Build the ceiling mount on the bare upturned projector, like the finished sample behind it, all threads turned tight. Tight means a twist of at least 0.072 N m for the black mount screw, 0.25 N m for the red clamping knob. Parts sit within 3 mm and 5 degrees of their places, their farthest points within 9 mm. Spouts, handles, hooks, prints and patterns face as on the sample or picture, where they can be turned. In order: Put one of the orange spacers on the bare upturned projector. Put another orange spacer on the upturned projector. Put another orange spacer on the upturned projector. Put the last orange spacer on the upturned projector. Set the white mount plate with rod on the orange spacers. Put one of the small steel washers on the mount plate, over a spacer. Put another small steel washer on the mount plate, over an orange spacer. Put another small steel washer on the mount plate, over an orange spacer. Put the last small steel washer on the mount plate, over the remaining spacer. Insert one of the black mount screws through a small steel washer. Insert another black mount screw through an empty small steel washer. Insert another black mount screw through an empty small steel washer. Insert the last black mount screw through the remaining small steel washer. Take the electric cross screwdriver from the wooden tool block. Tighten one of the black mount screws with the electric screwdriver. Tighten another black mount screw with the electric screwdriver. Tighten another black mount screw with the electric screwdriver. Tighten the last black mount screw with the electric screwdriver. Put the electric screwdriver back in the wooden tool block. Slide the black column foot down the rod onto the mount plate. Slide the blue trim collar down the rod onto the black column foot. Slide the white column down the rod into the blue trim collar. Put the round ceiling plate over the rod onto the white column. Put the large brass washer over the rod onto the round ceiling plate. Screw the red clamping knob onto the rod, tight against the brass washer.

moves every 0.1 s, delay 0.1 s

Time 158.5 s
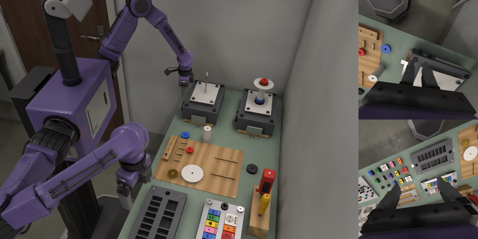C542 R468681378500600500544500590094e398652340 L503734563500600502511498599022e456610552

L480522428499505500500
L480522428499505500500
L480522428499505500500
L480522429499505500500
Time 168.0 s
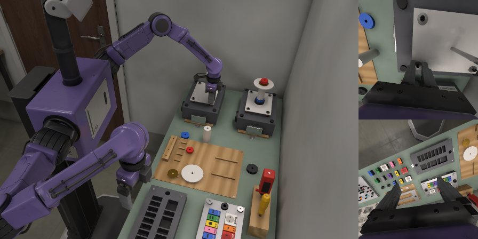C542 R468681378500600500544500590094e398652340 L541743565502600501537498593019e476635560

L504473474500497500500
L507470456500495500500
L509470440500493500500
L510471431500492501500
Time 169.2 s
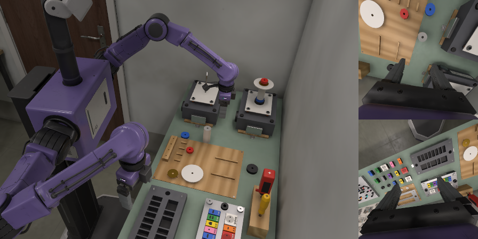C542 R468681378500600500544500590094e398652340 L548720513501600501514499599066e476625531

L510475426499491501500
L510477428499491500500
L508479438499493500500
L506484451499495500500
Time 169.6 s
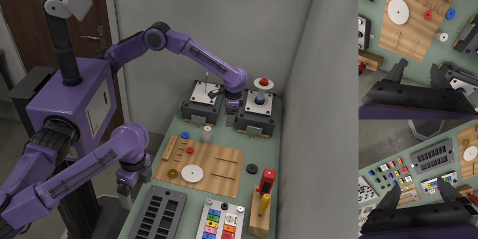C542 R468681378500600500544500590094e398652340 L551712491500600500504500600066e477628519

L504489469
hold
L501498494
hold
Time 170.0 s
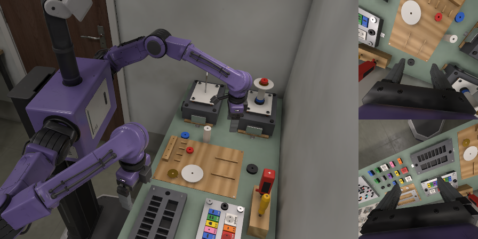C542 R468681378500600500544500590094e398652340 L553709481500600500501500600066e478633512

hold
hold
B501500499
B509500490
B523499473
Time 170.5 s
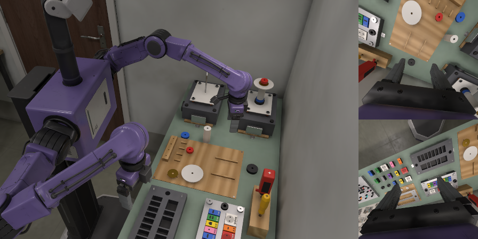C542 R468681378500600500544500590094e398652340 L553709481500600500501500600066e478633512

R502501499 L503501499 B539498452
L505504496 B550497437
R504503495 L505504494 B556496432
B555496433
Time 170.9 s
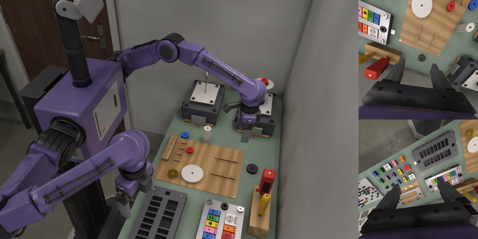C542 R470681368501600499554500584094e396652337 L565708461500600499511501599066e495633500

L498498499 B548497442
B535498459
B518499478
R498498504 L497498504
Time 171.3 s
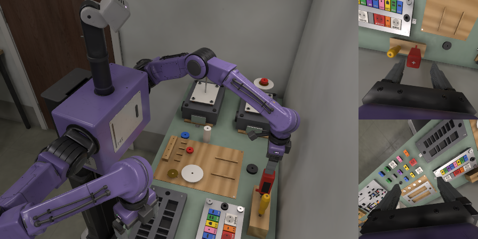C542 R472682350500600500567500574094e393652333 L581709426499600500527500596066e517633477

L497497506
L498498505
hold
hold
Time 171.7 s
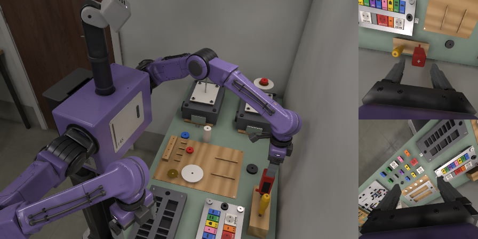C542 R470681350500600500568500574094e393652333 L580708425500600500529500596066e518633476

hold
hold
hold
hold
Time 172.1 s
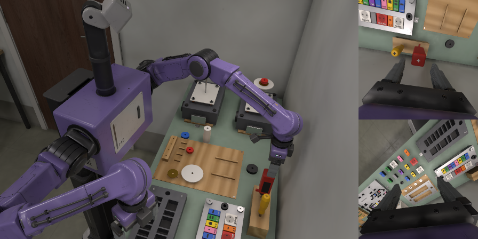C542 R471681350500600500568500574094e393652333 L581709425500600500529500596066e518633476

hold
hold
hold
hold
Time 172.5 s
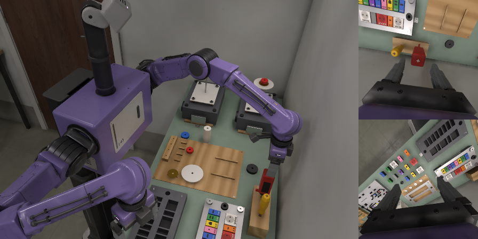C542 R471681350500600500568500574094e393652333 L581709425500600500529500596066e518633476

hold
hold
hold
L500510500
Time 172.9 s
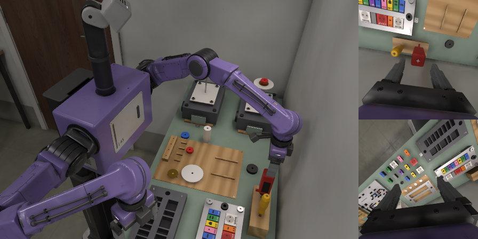C542 R471681350500600500568500574094e393652333 L581709425500600500529500596066e518633476

L500520500500499500500
L500531501
L501537500
L500541500500499500500
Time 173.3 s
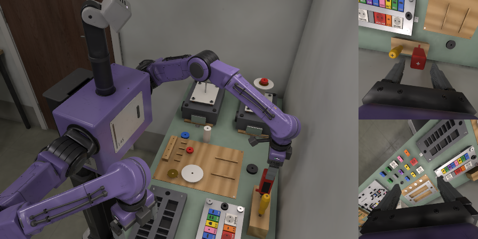C542 R471681350500600500568500574094e393652333 L581714425500600500528500596066e518634475

L500542500
L500540500
L500535501
L500528500
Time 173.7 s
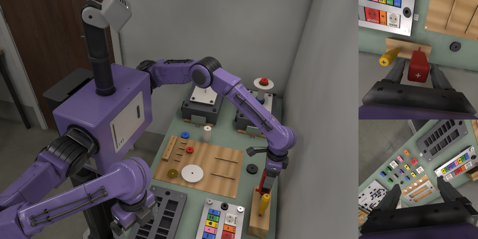C542 R471681350500600500568500574094e393652333 L581727425499600500527500596066e520640474

L500521500
hold
L500506500
hold
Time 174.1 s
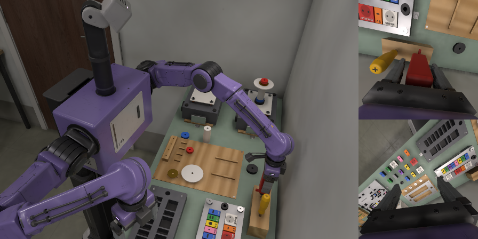C542 R471681350500600500568500574094e393652333 L581733425500600500527500596066e522644473

hold
L500500501500500500460
L500500500500500500460
L500500500500500500460
L500500500500500500490
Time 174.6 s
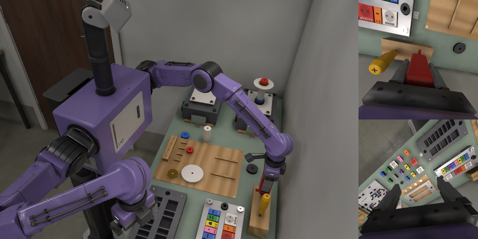C542 R471681350500600500568500574094e393652333 L581734425500600500527500596046e522644473

L500500500500500500490
L500500500500500500490
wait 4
L500489500
L500478500
L500462500
L499451502
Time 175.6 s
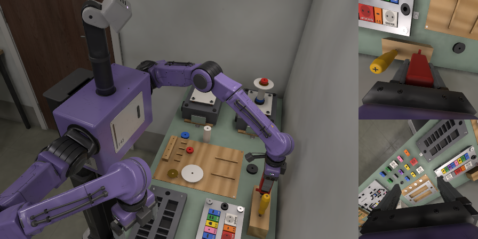C542 R471681350500600500568500574094e393652333 L581732425500600500527500596047e521643473

L496444512
L492443524
L487453543
L482465559
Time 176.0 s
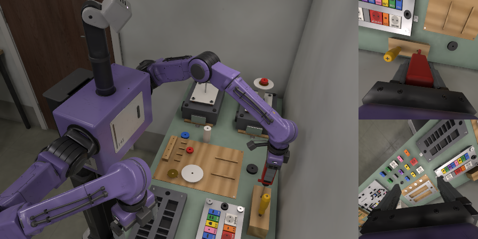C542 R471681350500600500568500574094e393652333 L581717427500600499527501596047e518633476

L478478571
L476485576
L476490578
L475493578
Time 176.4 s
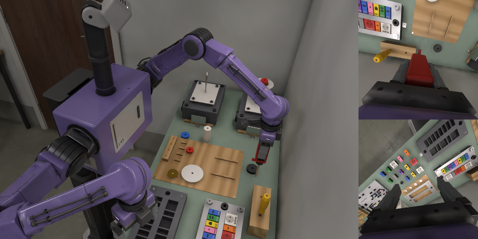C542 R471681350500600500568500574094e393652333 L576708446500600500527500596047e512618488

L475495578
L475496578
L475496578
L475496578
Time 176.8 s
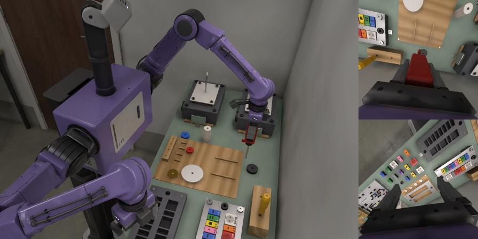C542 R471681350500600500568500574094e393652333 L569706469500600500527500596047e505608503

L475496578
L476496578
L475496578e468487514
L475496578e468487485
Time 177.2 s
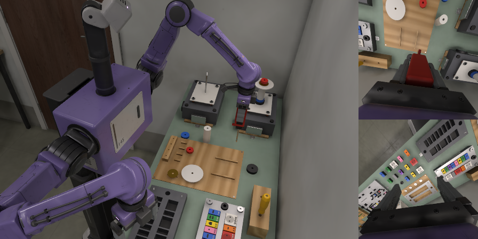C542 R471681350500600500568500574094e393652333 L562705493500600499527501596047e496603517

L476495578e472488467
L477493578e479492469
L477493578e487496480
L477494579e493498491
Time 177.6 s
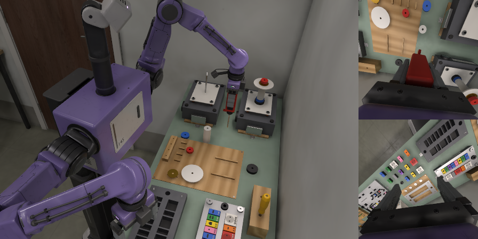C542 R471681350500600500568500574094e393652333 L555704516499600499527501596047e488599513

L477495580e497499501
L476495580e502501505
L476495578e509503505
L476495575e515505503
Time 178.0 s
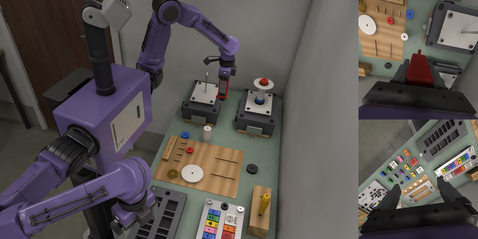C542 R471681350500600500568500574094e393652333 L548703540500600499527501596047e486599513

L479495565e518506501
L484495553e517506501
L489496536e513504501
Le508503500
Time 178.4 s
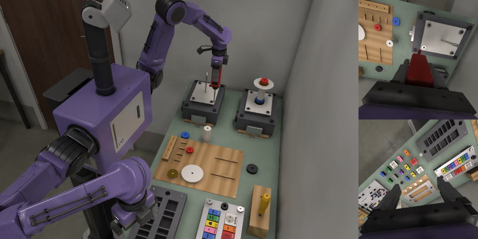C542 R471681350500600500568500574094e393652333 L542702560500600499527501596047e490600514

hold
hold
hold
hold
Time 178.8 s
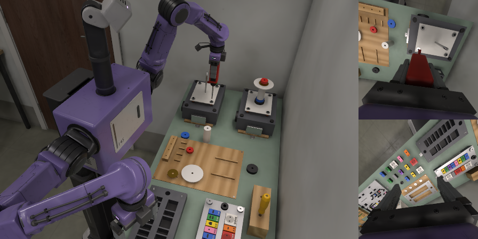C542 R471681350500600500568500574094e393652333 L540702565500600500527500596047e492601514

hold
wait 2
L500503500
L500508500e507503498
L500510500e511504496
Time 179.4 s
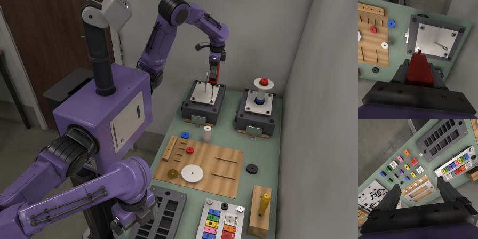C542 R471681350500600500568500574094e393652333 L540702565500600500527500596047e492601514

L500510500e512505494
L500508499e511504494
L499507499e509504494
hold
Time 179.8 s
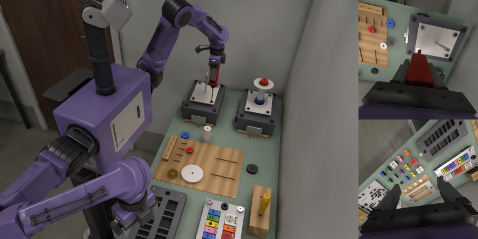C542 R471681350500600500568500574094e393652333 L540705565499600500527501596047e495602513

hold
L500504500500500500500
hold
hold
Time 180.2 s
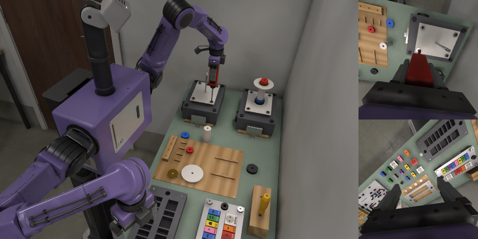C542 R471681350500600500568500574094e393652333 L540705565500600500527500596047e497603512

hold
hold
hold
hold
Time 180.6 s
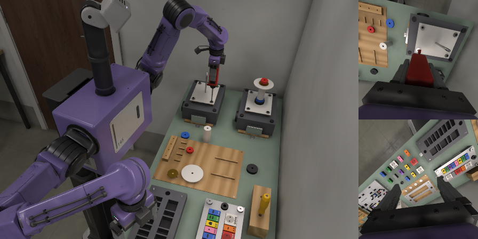C542 R471681350500600500568500574094e393652333 L540705565500600501527499596047e497603512

hold
hold
L500505500
L501507500e507504498
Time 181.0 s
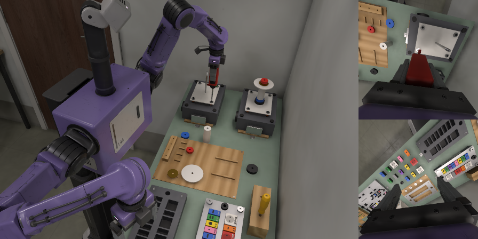C542 R471681350500600500568500574094e393652333 L540705565500600500527500596047e497603512

Le509505495
L501508501
hold
hold
